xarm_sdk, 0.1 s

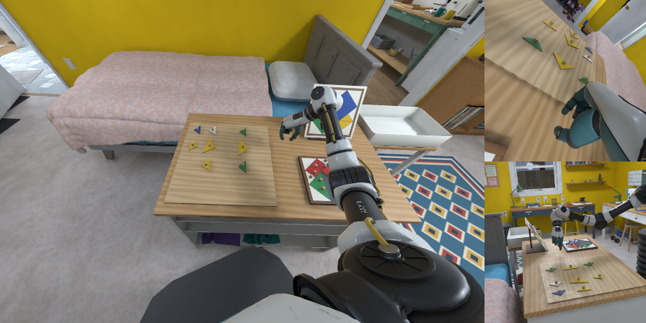R 536 -457 69, 5 -4 -100, 51 86 -1, 12, tips 15 27 125, 15 66 126, 6 44 74, -10 40 66, -22 39 59. Base. Camera 123 -37 579, 56 -27 -79, -39 -92 4
arm.set_servo_cartesian([535.5, -457.3, 68.8, -179.6, 3.3, 149.6])
arm.set_gripper_position(110)
arm.move_thumb(14.9, 27.4, 124.7)
arm.move_index(15.1, 65.9, 125.8)
arm.move_middle(6.2, 43.8, 74.1)
arm.move_ring(-9.8, 39.9, 65.8)
arm.move_little(-21.6, 38.9, 59.4)
base.move(0.0, 0.0, 0.0)

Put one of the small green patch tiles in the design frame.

arm.set_servo_cartesian([585.5, -412.5, 68.8, -179.6, 7.2, 149.6])
arm.set_gripper_position(109)
arm.move_thumb(15.0, 27.0, 124.7)
arm.move_index(14.9, 65.8, 125.8)
arm.move_middle(6.1, 43.9, 73.6)
arm.move_ring(-9.8, 39.8, 65.7)
arm.move_little(-21.4, 39.0, 59.5)
base.move(0.0, 0.1, 0.0)
